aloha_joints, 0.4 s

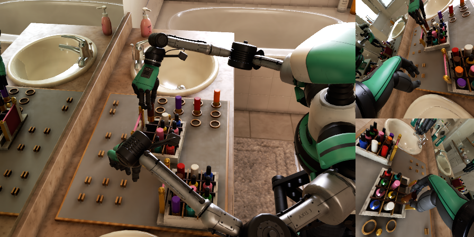R joints 89 36 -58 67 97 -84 -44, 619 -163 167, 0 -1 -100, 31 95 -1, 18, tips 15 30 124, 24 63 126, 7 62 125, -10 42 56, -22 41 51. L joints 95 47 -64 78 101 -79 -30, 600 197 205, 0 -1 -100, -50 87 -1, 14, tips 15 -32 124, 24 -61 125, 6 -61 126, -10 -40 66, -21 -40 59. Torso joints 212. Base. Camera 391 873 972, 10 -76 -64, -99 -12 -1
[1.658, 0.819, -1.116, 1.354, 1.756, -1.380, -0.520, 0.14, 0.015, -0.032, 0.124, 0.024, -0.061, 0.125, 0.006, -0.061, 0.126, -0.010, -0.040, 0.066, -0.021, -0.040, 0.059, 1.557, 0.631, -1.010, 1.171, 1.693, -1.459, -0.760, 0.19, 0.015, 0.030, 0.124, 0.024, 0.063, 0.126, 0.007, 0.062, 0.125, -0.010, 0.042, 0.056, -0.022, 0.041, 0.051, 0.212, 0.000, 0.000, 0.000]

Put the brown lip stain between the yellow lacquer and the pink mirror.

[1.657, 0.820, -1.115, 1.355, 1.757, -1.380, -0.520, 0.14, 0.015, -0.032, 0.124, 0.024, -0.061, 0.125, 0.006, -0.061, 0.126, -0.010, -0.040, 0.065, -0.022, -0.040, 0.058, 1.540, 0.609, -1.014, 1.174, 1.686, -1.435, -0.753, 0.03, 0.016, 0.042, 0.121, 0.023, 0.055, 0.124, 0.006, 0.058, 0.123, -0.011, 0.043, 0.055, -0.021, 0.041, 0.052, 0.212, 0.000, 0.000, 0.000]
